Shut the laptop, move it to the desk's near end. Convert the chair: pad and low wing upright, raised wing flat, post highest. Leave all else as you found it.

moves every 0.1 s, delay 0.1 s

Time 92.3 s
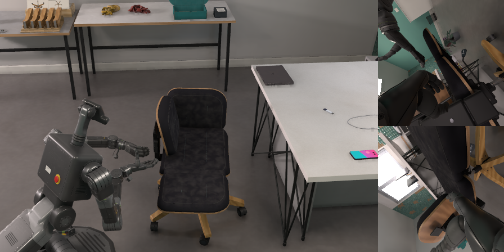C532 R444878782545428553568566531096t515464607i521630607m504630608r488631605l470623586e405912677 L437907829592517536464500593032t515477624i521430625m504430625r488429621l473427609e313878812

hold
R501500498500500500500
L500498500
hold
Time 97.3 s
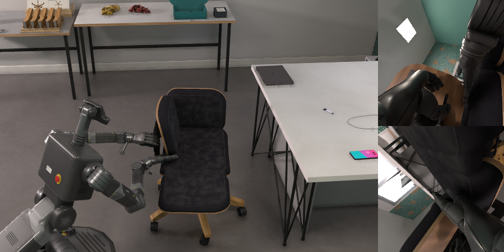C532 R470881804544426551567565537049t569587587i534646593m505657597r472650589l449624581e431898696 L451887818591542509462569562050t517484625i521419625m504419625r488418621l473416610e324874816

R499456498e507492505 L491480512503500500500t494519498r500490500l500492497
R499454498r504491512e508492507 L492481511t503509500l499493497
R499454499504500498500r505490513 L492481511502500500500t507500501l499494498
R499457499r505490514l502500499 L492481511502500501500
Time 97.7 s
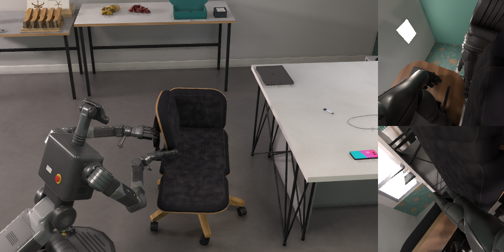C532 R469872804542424550568563538049t569587587i534646593m505657597r472650589l449624582e432897696 L448879824591541510463568563088t508507623i521404625m504403625r488403621l473405607e321869819

R499460499r506489514l503501499 L492481511
R499466498r507488515 L494484509502500500500
Rr507487515 L497491504t501499500
Rr506487515l502500499
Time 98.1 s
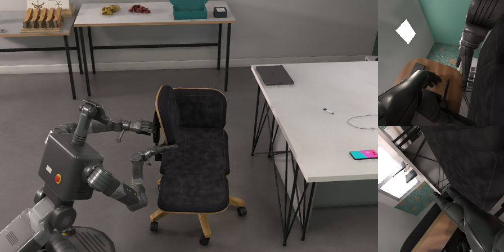C532 R469863804542424549568562538049t569587587i534646593m505657597r475649591l450624581e433896697 L446872829590541511462566565085t514504624i521404625m504403625r488403621l472402606e319863821

Rr505488514l502500499
Rl502500499
Rl502501498
Rr504487515l502501497
Rl502501497 L499497497
Rr503487516l502501497 L498497497
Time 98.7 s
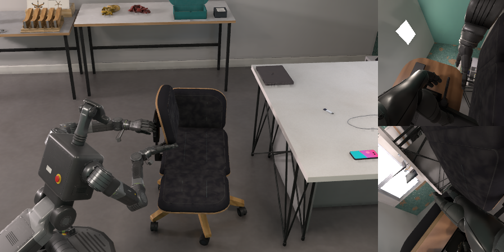C532 R469863804542424549568562538049t569587587i534646593m505657597r478648592l450625579e433896697 L446872830591541511462566565084t515503624i521404625m504403625r488403621l472402606e319863821

Rl502502496
Rl501502496
Rl501502495
Rr503484518l501503494
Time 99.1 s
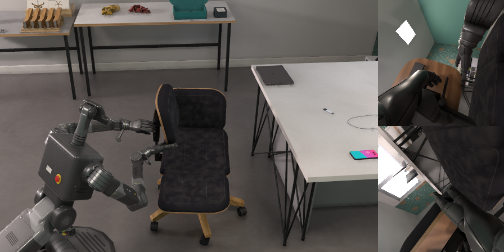C532 R469862804542423549569562538049t569587587i534646593m505657597r478650591l451625580e433896697 L446871829591541511462566565085t515503624i521404625m504403625r488403621l472402606e319863821

Rr502484518l500503494
R500487500l500503493 L500499498501500500500
R500485499l500502494 L499507498506500500500
R499482499l500502495 L499515498512500499500
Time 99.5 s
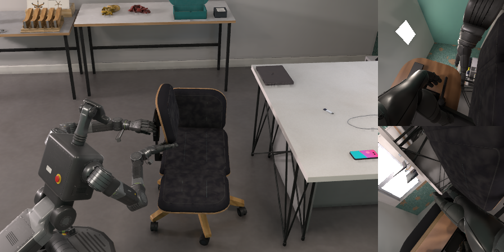C532 R469862804542423549569562538049t569587587i534646593m505657597r478648593l451627577e433896697 L446872829590541511462565566085t515503624i521404625m504403625r488403621l472402606e319863821

Rl500498502 L499517500517500499500
R499484500l500497504 L500515501519500499500
Rl500497504 L500514503520500500500
Rr503485516 L500513505521500500500i503506501
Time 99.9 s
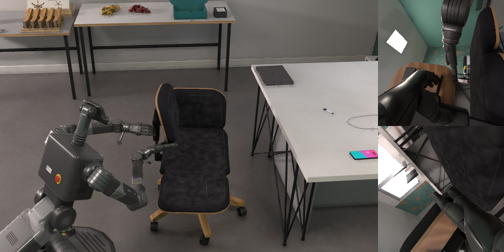C532 R469861804542424549569562538049t569587587i534646593m505657597r477648593l450625580e433896698 L446877830591536519464551578087t515503624i519399624m504403625r488403621l472402606e319865820

L500512507521499500500i503507502
L500510509521499500500
L500509510521499501500i504509502
L500507512521500501500i504510502
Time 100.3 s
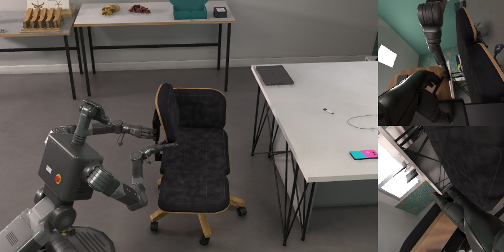C532 R469861804542424550569562538049t569587587i534646593m505657597r477647594l450624582e433895698 L446881834592528528464530588087t515503624i519399624m504403625r488403621l472402606e319866820

L500506513519499500500i504510502
L500505515516499500500i504510502
Rr502487514l502500499 L500503516513499500500
Rl502500499 L500502517510499501500i503510502
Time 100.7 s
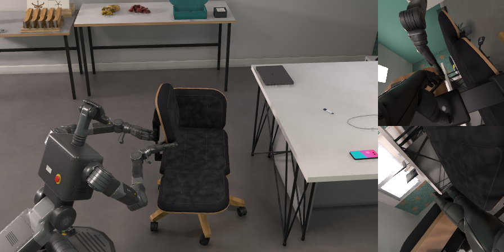C532 R469861804542424549569562538049t569587587i534646593m505657597r477647594l450624582e433895698 L446883838592521533465510593086t515503624i522402625m504403625r488403621l472402606e321866820

Rl502501498 L500502518508499501500
Rr503488514l502501497 L500501517507498501500i501509502m500501501
Rl502502496 L499500513505498500500m500502501
Rr505487515l502502496 Li500510502
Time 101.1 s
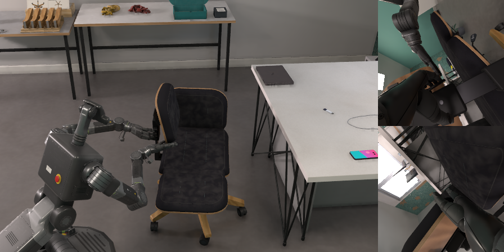C532 R468860805541423549568562539049t569587587i534646593m505657597r474649592l449624581e433895698 L446883843592518534465502594087t515503624i523401625m504400625r488401621l472402606e323865821

Rr507486517l502502495 L500500506m500505501
Rr508485518l503503495 Li500511501r500502501
Li500512501m500506500
R503492496500501501500r509484519l502503495 L500499501r500502501
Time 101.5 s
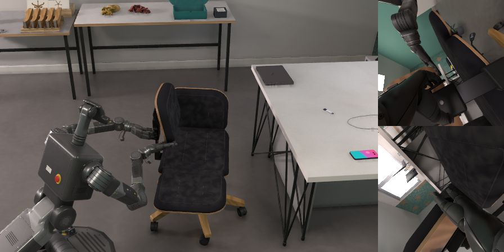C532 R468860805542423548568561540049t569587587i534646593m505657597r473649591l450626577e433895698 L446883844593517534466502594086t515503624i522402625m504401625r488402622l472402606e323865821

R504502497498501504500r510484519l501502497 L500498495m501506500r500502500
R498508493496501506500r511484519l501500500 L499497489r500502500
R486510486496501505500l499498505e494509490 L499496485r500500499
R472509477497500503500r505491509l499497506e491514483 L492497486m500498500r500499500
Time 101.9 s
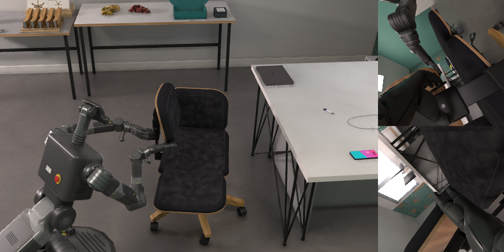C532 R468862803546426550565566538049t569587587i534646593m505657597r482641602l452628574e432896698 L446883841592517535464501593079t515503624i522411626m504407625r488404622l472402606e322865820

R460506469r502496504l499497506e486518477 L479496489i499494499m500497500
R454503465r501499500l500497504e481520475 L464496495i499491499m500497500r500499500
R452502463499500501500r500502498e480519475 L454496499i499492499
R454503463r493507492e479517476 L450497501
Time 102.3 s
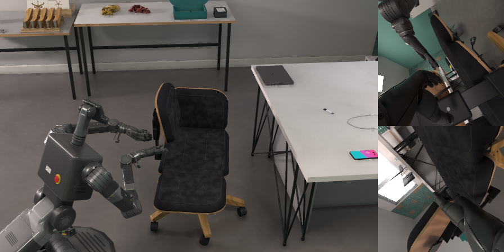C532 R453862792547428551564567537049t569587587i534646593m505657597r486635608l451624581e427902690 L437883838592518536463500593083t515503624i521406626m504404625r488403622l472402606e314864820

R454502463r492510489e478515477 L448497501
R463502470e482511482 L448497501i500499500
R478503482r497508490 L448497502
L459497501
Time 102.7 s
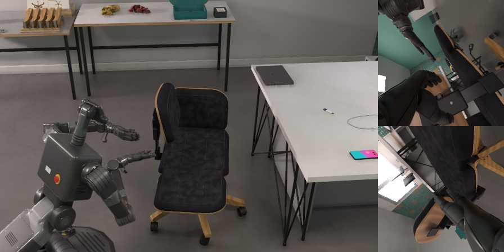C532 R437862780547428551564568536049t569587587i534646593m505657597r478644599l451624582e419908682 L417883839592518536463500593084t515503624i521403625m504404625r487403622l472402606e296860817

L477497500
hold
hold
R500499499
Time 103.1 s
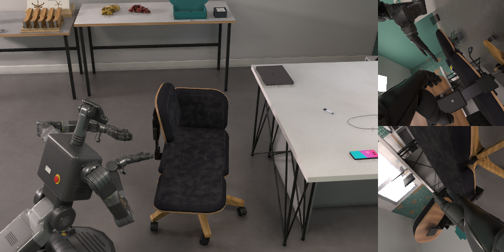C532 R437863779547429551564568536049t569587587i534646593m505657597r477648594l451624582e418908681 L408883840592518536463501593085t515503624i521403625m504404625r487403622l472402606e287856815

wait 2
L500498500
hold
L500498500
hold
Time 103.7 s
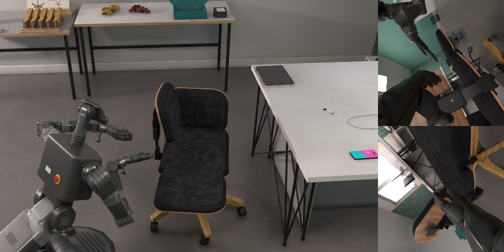C532 R437863779547429552564568536049t569587587i534646593m505657597r477648594l451624582e418908681 L408883840592518536463501593085t515503624i521403625m504404625r487403622l472402606e287856815

hold
hold
hold
hold
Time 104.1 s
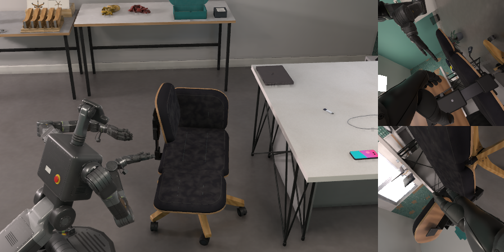C532 R437863779547429552564568536049t569587587i534646593m505657597r477648594l451624582e418908681 L408883840592518536463500593085t515503624i521403625m504404625r487403622l472402606e287856815

hold
hold
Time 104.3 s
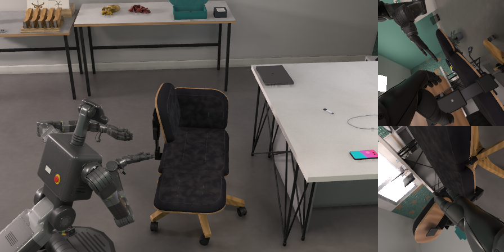C532 R437863779547429552564568536049t569587587i534646593m505657597r477648594l451624582e418908681 L409883840592518536463501593085t515503624i521403625m504404625r487403622l472402606e287856815

hold
hold
hold
hold
hold
hold
hold
hold
hold
hold
hold
hold
hold
L500498499
done
